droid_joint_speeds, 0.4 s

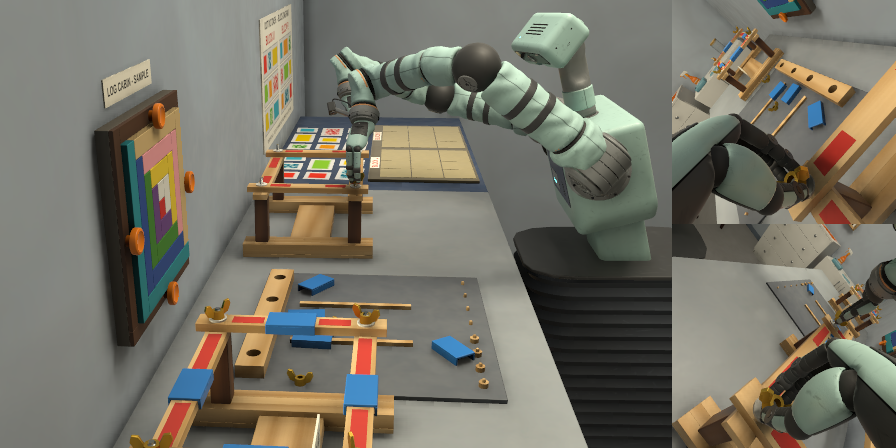R joints 101 54 -53 65 159 -115 -23, 599 -152 180, 0 0 -100, -22 98 0, 9, tips 13 28 104, 18 49 105, 3 49 105. L joints 145 37 -124 75 155 -120 174, 592 150 180, 0 -1 -100, -7 -100 1, 9, tips 13 -27 105, 18 -48 105, 4 -49 105. Torso joints 131. Base. Camera 513 1709 625, 7 -94 -33, -100 -8 0

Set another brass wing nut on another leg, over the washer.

[-0.03, 0.04, 0.04, 0.10, -0.06, 0.07, -0.03, 0.84, -0.001, -0.026, 0.005, 0.001, 0.018, 0.005, 0.000, 0.012, 0.002, 0.06, -0.01, -0.07, 0.05, -0.02, 0.11, -0.03, 0.84, -0.001, 0.030, 0.006, 0.003, -0.020, 0.003, 0.000, -0.014, 0.002, -0.001, 0.000, 0.000, 0.000]
